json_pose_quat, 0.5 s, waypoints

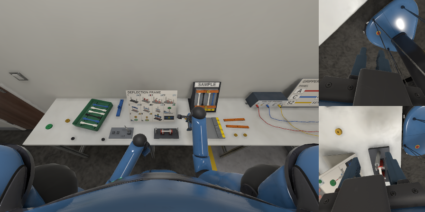R 448 -214 182, 16 0 -99, -99 0 -16, 54. L 282 101 93, -4 0 -100, -74 -67 4, 24. Base. Head 0 54. Camera 101 -5 897, 59 0 -81, 0 -100 0
{"right": {"position": [0.448, -0.214, 0.182], "rotation": [0.058, -0.705, 0.705, -0.055], "gripper": 0.054}, "left": {"position": [0.282, 0.101, 0.093], "rotation": [0.011, 0.914, -0.406, -0.019], "gripper": 0.024}, "base": [0.000, 0.000, 0.000], "head": [0.001, 0.942]}

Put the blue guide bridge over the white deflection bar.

{"right": {"position": [0.449, -0.211, 0.182], "rotation": [0.057, -0.705, 0.705, -0.056]}, "left": {"position": [0.283, 0.104, 0.093]}, "base": [0.019, 0.071, 0.002]}
